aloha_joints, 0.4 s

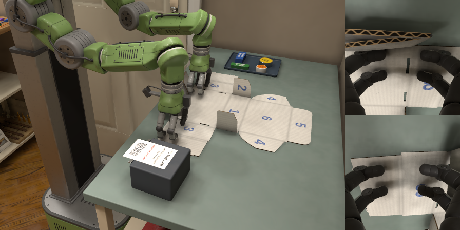R joints 1 -18 63 58 50 -129 -46, 478 -192 12, 0 6 -100, -3 100 6, 48, tips 18 -32 131, 18 32 131, -18 32 131, -18 -32 131. L joints -15 -17 60 58 45 -126 -29, 467 95 1, 1 0 -100, -3 100 0, 47, tips 19 32 131, 18 -31 130, -18 -32 131, -18 31 131. Torso joints 746. Base. Camera 775 -932 597, -31 77 -55, 93 38 0
[-0.258, -0.296, 1.055, 1.016, 0.777, -2.204, -0.500, 0.37, 0.019, 0.032, 0.131, 0.018, -0.031, 0.130, -0.018, -0.032, 0.131, -0.018, 0.031, 0.131, 0.023, -0.312, 1.099, 1.007, 0.869, -2.248, -0.801, 0.38, 0.018, -0.032, 0.131, 0.018, 0.032, 0.131, -0.018, 0.032, 0.131, -0.018, -0.032, 0.131, 0.746, 0.000, 0.000, 0.000]

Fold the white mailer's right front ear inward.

[-0.257, -0.285, 1.018, 1.007, 0.759, -2.168, -0.524, 0.46, 0.018, 0.033, 0.133, 0.018, -0.042, 0.135, -0.018, -0.033, 0.133, -0.018, 0.036, 0.134, -0.175, -0.311, 1.110, 0.983, 0.814, -2.195, -0.639, 0.38, 0.018, -0.033, 0.130, 0.018, 0.032, 0.131, -0.018, 0.032, 0.131, -0.018, -0.032, 0.131, 0.745, 0.000, 0.000, 0.000]
